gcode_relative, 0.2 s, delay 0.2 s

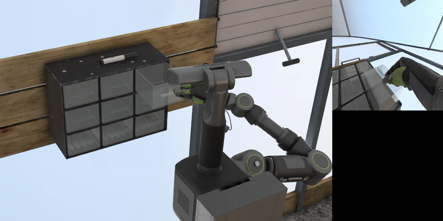R 397 -105 1250, 77 56 -32, -6 55 83, 0, tips 17 46 113, 19 63 112, 6 50 61, -12 47 56, -25 44 52. Camera -936 733 2187, 72 -43 -54, -49 -87 4

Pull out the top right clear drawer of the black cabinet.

G91 G1 X-0.8 Y0.1 Z1.1
M100 (thumb) -0.5 -6.0 2.0
M100 (index) -0.5 3.5 0.5
